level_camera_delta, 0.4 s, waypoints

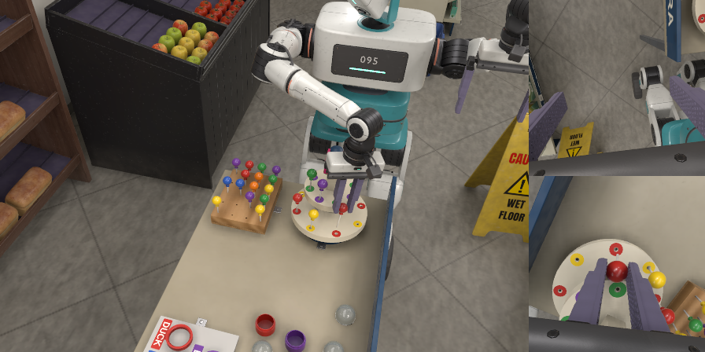R 197 898 844, -8 100 -1, -99 -8 -11, 25. L 530 674 942, 0 100 0, -97 0 25, 128. Base. Camera 1027, 0 68 73, 100 0 0

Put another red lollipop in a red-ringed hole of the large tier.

R499519500500498500496 B500500500
